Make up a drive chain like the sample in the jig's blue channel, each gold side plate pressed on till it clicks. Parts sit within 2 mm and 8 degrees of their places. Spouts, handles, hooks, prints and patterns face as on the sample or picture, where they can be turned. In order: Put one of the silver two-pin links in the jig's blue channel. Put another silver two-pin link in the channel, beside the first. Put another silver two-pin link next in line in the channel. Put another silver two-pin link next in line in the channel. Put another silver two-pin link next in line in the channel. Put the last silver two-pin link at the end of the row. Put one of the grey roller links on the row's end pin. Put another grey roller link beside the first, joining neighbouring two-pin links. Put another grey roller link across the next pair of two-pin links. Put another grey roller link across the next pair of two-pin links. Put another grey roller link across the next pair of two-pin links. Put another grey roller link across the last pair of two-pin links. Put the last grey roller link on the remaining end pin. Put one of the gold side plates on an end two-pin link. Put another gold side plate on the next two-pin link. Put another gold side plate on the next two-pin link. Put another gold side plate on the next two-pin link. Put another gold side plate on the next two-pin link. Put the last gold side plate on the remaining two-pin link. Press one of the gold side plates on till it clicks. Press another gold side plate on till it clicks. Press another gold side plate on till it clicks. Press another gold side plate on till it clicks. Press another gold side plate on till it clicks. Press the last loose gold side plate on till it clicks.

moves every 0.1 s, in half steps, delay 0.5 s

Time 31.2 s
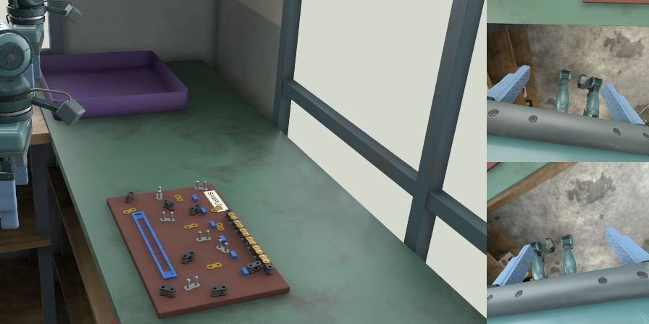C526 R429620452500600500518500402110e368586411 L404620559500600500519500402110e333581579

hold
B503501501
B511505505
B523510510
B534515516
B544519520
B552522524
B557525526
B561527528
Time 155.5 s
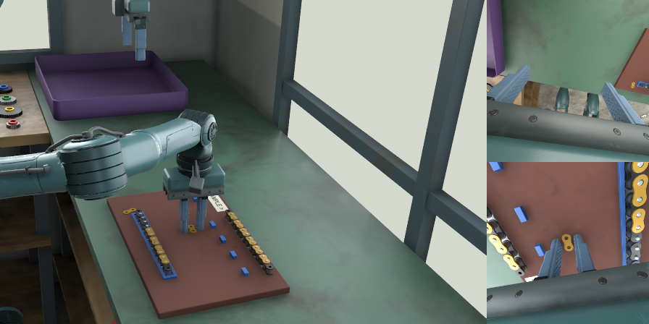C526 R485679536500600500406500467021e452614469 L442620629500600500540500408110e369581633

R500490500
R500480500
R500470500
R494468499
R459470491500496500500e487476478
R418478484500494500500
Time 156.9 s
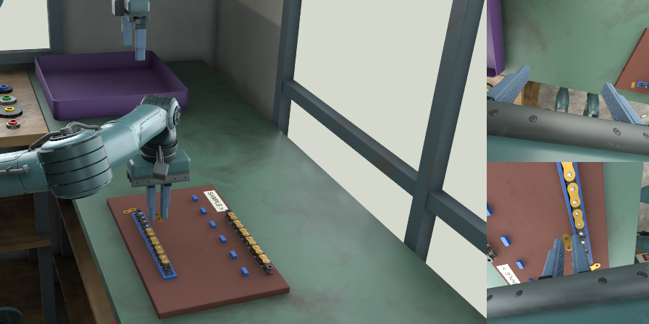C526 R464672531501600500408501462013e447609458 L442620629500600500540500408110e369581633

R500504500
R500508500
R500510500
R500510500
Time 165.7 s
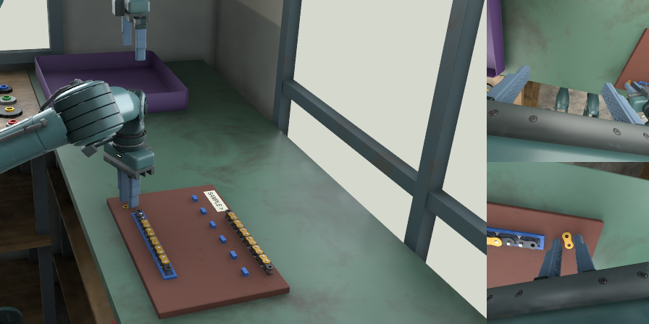C526 R451678555500600500429499571020e448599483 L442620629500600500540500408110e369581633

hold
hold
hold
hold
hold
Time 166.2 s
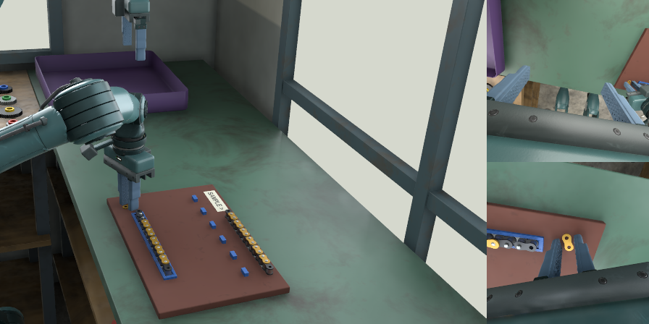C526 R451679555500600500429500570020e448598483 L442620629500600500540500408110e369581633

R498492500
R498482500
R500470500
R502466500500498500500
R505472495500486500500
R507484488500470500500
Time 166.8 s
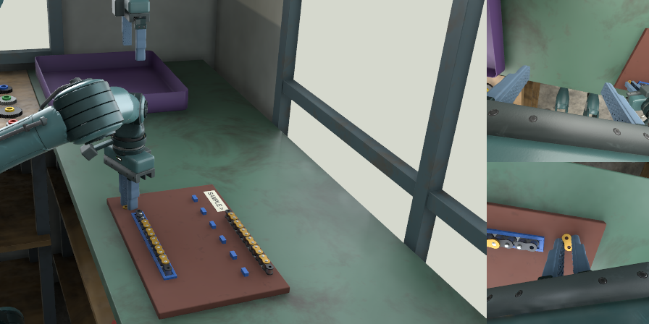C526 R451679555500600500429500571013e448598483 L442620629500600500540500408110e369581633

R513492476500446500500
R519494465500426500500
R523496458500418500500
R525498457500416500500e504520456
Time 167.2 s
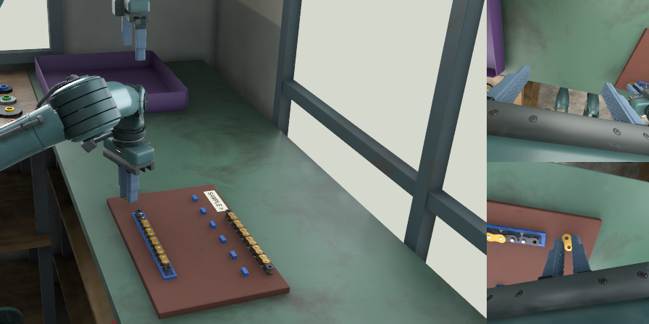C526 R451674555500600500429500570013e447597482 L442620629500600500540500408110e369581633

R523500458500414500500e501518459
R523500460500418500500
R517504469498434500500
R512508481498454500500
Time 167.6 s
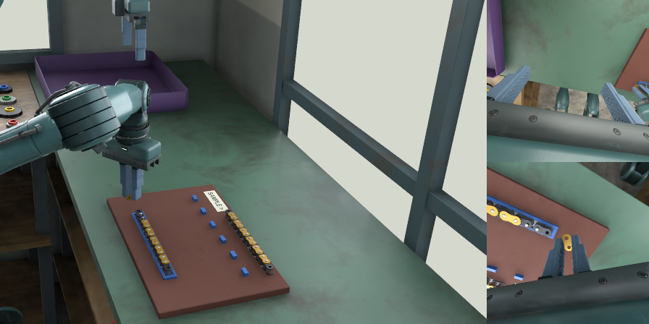C526 R453671550500600500409500541013e448599476 L442620629500600500540500408110e369581633

R504510493500476500500
R500508498
R500506500
hold
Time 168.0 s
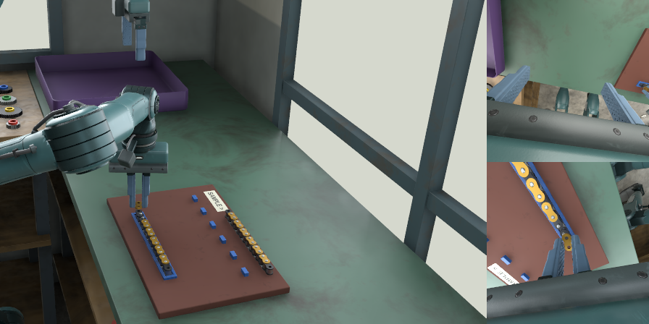C526 R458671541500600500402500482013e448604467 L442620629500600500540500408110e369581633

R500500500500500500500
hold
hold
hold
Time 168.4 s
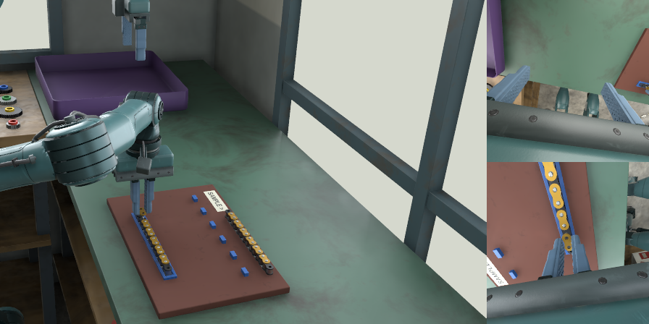C526 R460672539500600500408500462013e449606465 L442620629500600500540500408110e369581633

R500504500
R500508500
R500512498
R500510500
R500506500
R500504500
hold
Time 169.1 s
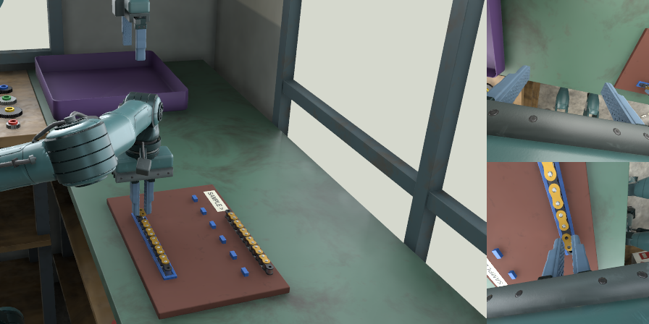C526 R460673539500600500408500462013e449606465 L442620629500600500540500408110e369581633

hold
R500502500500500500510
R500502500500500500506
hold
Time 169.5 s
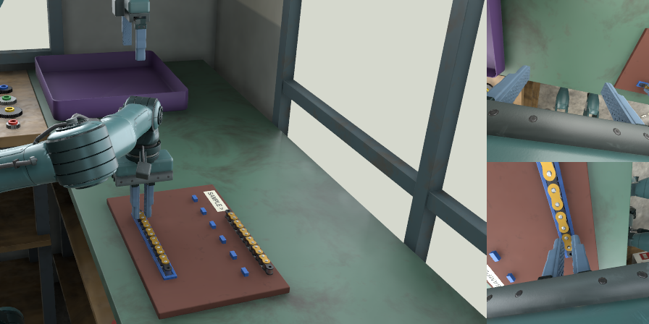C526 R460675539500600500408500462013e449607465 L442620629500600500540500408110e369581633

hold
R500494500
R500488500
R500486500500500500490
R500490500
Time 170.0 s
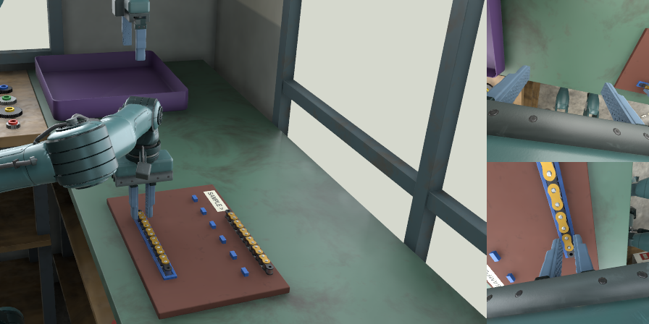C526 R460675539500600500408500462020e449607465 L442620629500600500540500408110e369581633

hold
R500502500
R500506500
R500510500
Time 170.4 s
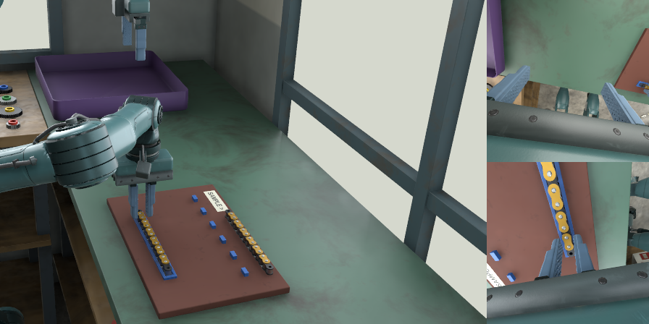C526 R460674539500600500408500462019e449607465 L442620629500600500540500408110e369581633

R500514500
R500518500
R500520500
R500528500
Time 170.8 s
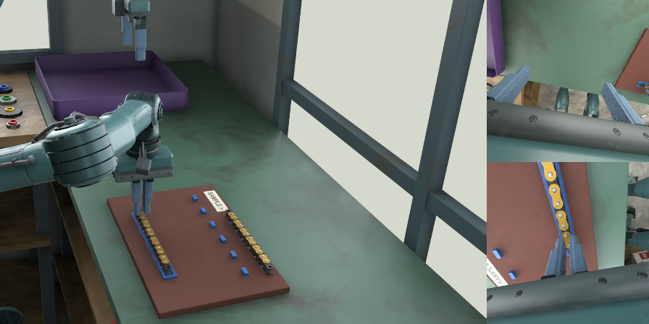C526 R460673539500600500408500462008e449606465 L442620629500600500540500408110e369581633

R500530498
hold
hold
R500514498
